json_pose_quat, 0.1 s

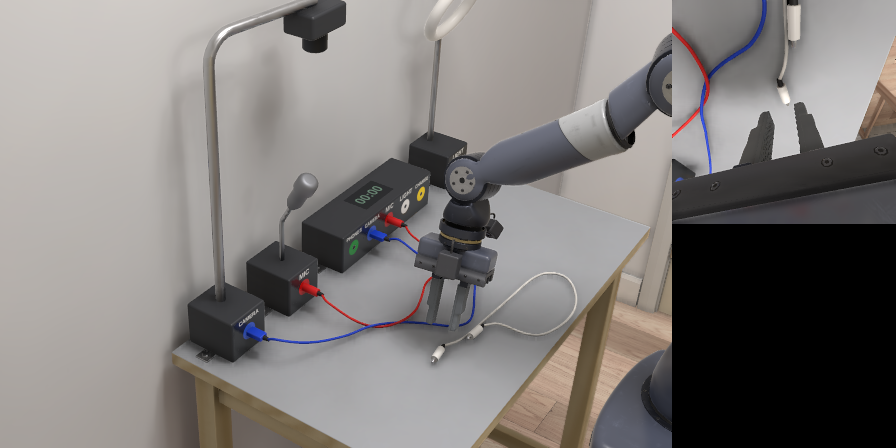R 419 157 65, -5 32 -95, -99 -15 0, 26. Base. Camera -121 1221 996, 48 -69 -54, -81 -58 2
{"arm": {"position": [0.419, 0.157, 0.065], "rotation": [0.106, -0.749, 0.643, 0.122], "gripper": 0.026}, "base": [0.000, 0.000, 0.000]}

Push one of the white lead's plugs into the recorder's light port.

{"arm": {"position": [0.418, 0.157, 0.059]}}
